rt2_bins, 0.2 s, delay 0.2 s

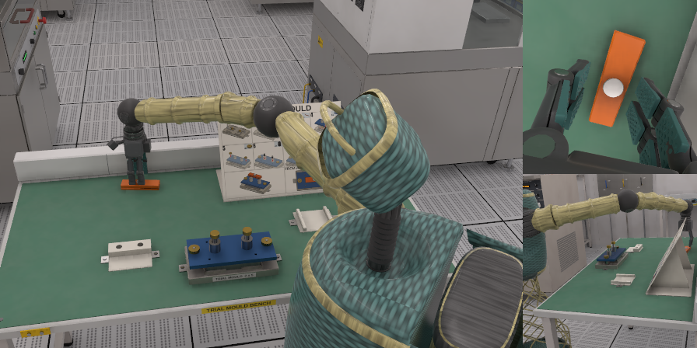R 991 -398 54, -1 2 -100, 53 -85 -2, 54. Base. Camera -134 754 1122, 41 -72 -56, -86 -51 3

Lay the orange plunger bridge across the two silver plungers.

0 128 127 126 127 128 128 132 128 128 128
